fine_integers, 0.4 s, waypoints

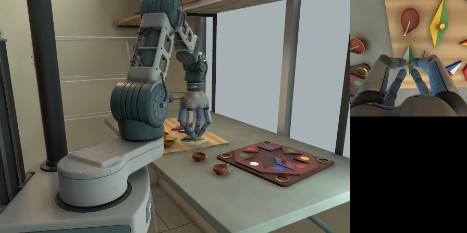R 356 458 56, 0 -1 -100, 51 86 -1, 24, tips 0 -21 157, 22 0 158, 0 22 158, -22 0 157. Base. Camera 175 -570 368, 10 97 -23, 99 -11 -2
35628,45806,5641,8245,30313,-97,2366,0,-2114,15711,2173,0,15752,0,2152,15754,-2155,0,15728,0,0,0

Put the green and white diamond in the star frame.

35853,45989,3889,8378,30276,-100,1008,0,-1429,15717,1361,0,15760,0,1338,15763,-1344,0,15736,12,0,-3
